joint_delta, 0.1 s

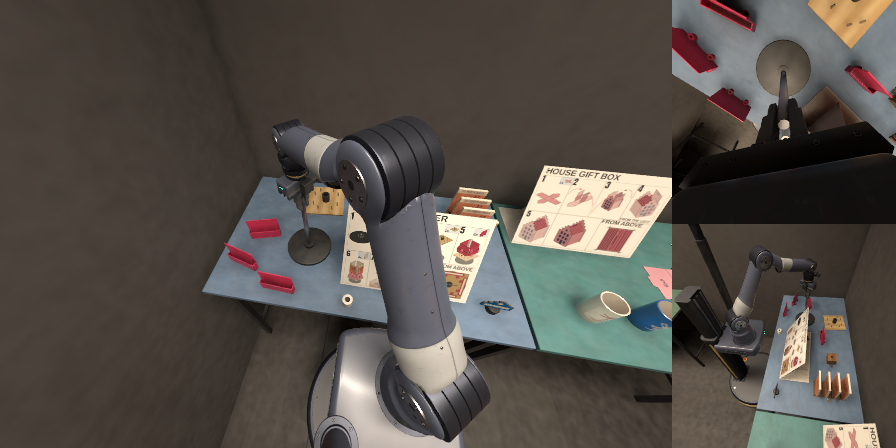R joints -41 42 66 0 73 164, 464 346 249, 0 -1 -100, 84 -54 1, 15. Torso joints 554. Base. Head 10 53. Camera 15 167 772, 59 10 -80, 17 -99 0

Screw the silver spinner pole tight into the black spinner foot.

R499497506498489534485 B500500500
